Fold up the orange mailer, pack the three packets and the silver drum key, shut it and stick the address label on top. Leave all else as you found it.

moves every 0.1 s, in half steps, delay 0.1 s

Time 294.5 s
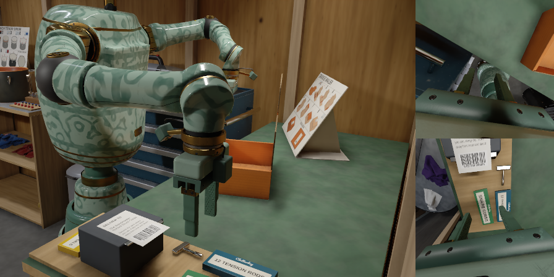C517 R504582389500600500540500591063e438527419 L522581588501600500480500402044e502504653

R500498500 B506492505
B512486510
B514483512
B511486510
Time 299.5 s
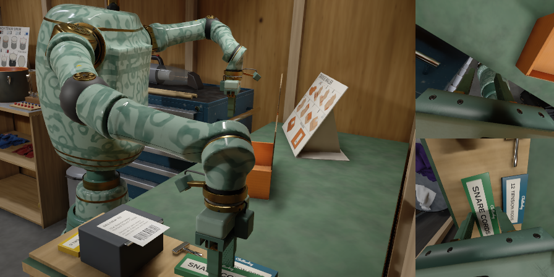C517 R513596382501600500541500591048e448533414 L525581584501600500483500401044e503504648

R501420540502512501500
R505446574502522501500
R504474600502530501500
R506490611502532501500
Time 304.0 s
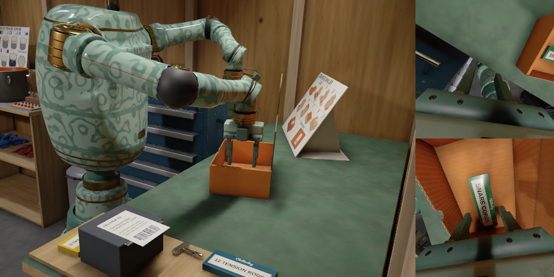C517 R530595509501600500598499482062e487529450 L525581584501600500483500401044e503504649

R465444442501480503503
R449472419499472502500
R443490410499468502500
R441498406499466502500
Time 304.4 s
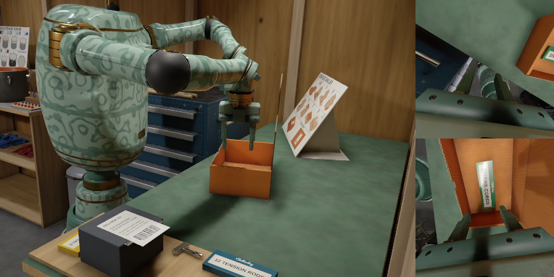C517 R522585497501600500600499497065e478525435 L525581584501600500483500401044e503504649

R445500404499466502504
R451500398499466502500
R464502394501464503500
R482502393502464501500
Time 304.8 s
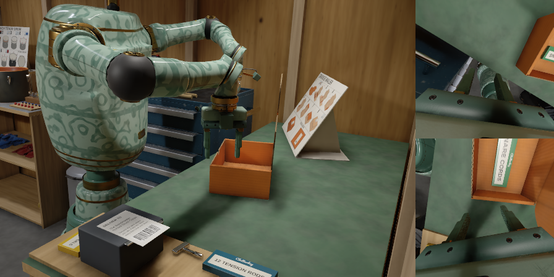C517 R512585476500600500598500522069e461527420 L525581584501600500483500401044e503504649

R498504391500466500503
R509504392497468501500
R515506391497468501500
R516504392500466500500
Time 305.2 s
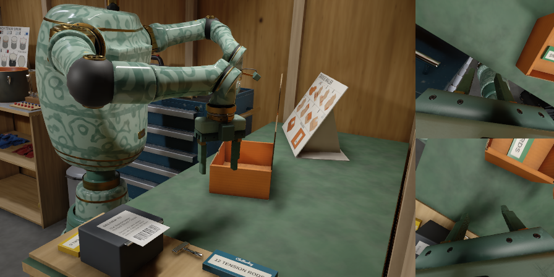C517 R513586454500600500589500545072e450528414 L525581584501600500483500401044e503504649

R516504392500466500504
R518504393498468499500
R519506392498468499500
R518504393498468499500
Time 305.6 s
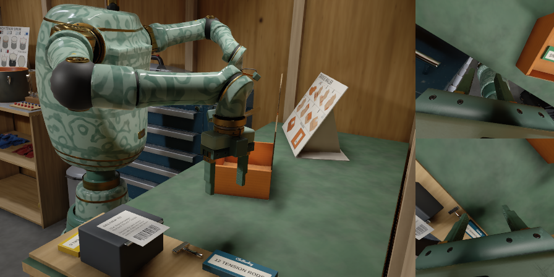C517 R517587431500600501576500565076e446529413 L525581584501600500483500401044e503504649

R516504392498466499503
R517508395498466499500
R516516399498468499500
R514544424498476499500
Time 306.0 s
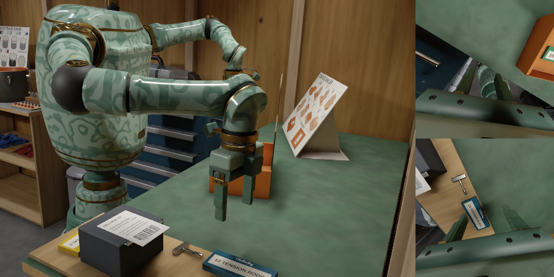C517 R520589408499600501558500582079e449531414 L525581584501600500483500401044e503504649

R509568452498486499500
R505554479
R502520494497498498500
hold
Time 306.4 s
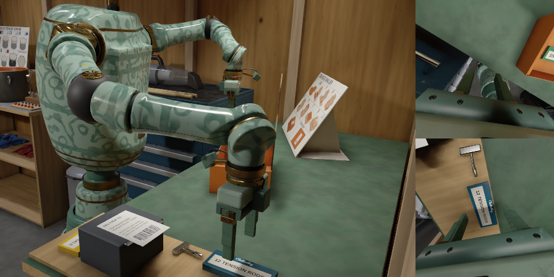C517 R522599399500600501550500587079e452535417 L525581584501600500483500401044e503504649

hold
R501532496500498500500e508506506
R501562491500496500500
R500560493500496500500
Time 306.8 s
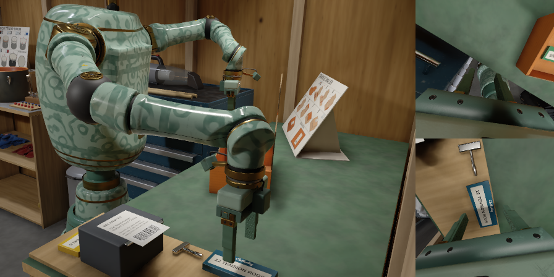C517 R522606399500600500549500587079e453537418 L525581584501600500483500401044e503504649

R501538498
R499516502
R499504502
hold
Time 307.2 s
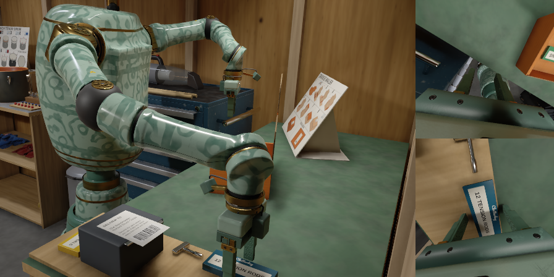C517 R522611398500600500548500588079e454539419 L525581584501600500483500401044e503504649

R500500500500500500460
R500500500500500500460
R500498500500500500460
R500498500500500500490
